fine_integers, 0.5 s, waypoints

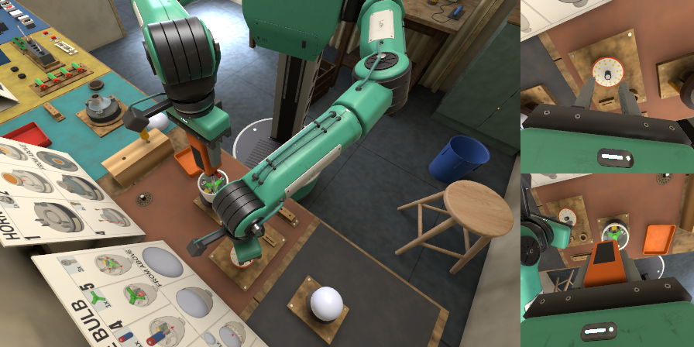R 720 61 269, 1 1 -100, -25 -97 -1, 42. L 803 182 75, 1 1 -100, -70 -72 -1, 40. Base. Camera 958 278 657, -52 -21 -83, -43 90 3
71986,6124,26905,-31045,3918,-70,4186,80333,18173,7510,-29025,11831,-58,3981,0,0,0

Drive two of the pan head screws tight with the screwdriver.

71989,6105,25960,-31097,3928,66,3200,80396,18162,7512,-29021,11827,-44,3981,6,-10,2
